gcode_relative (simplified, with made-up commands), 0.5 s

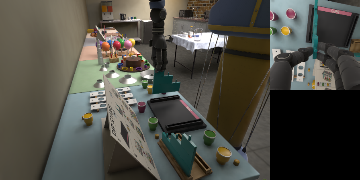R 543 -227 249, -1 5 -100, 38 93 4, 5, tips 0 -14 176, 15 13 178, -15 13 177. Base. Camera 1147 303 543, -56 -68 -47, -76 65 -3

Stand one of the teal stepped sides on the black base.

G91 G1 X-7.9 Y-15.9 Z-30.7 A0.1 B0.2 C-3.6 S0.0
M100 (base) 0.0 0.1 0.1
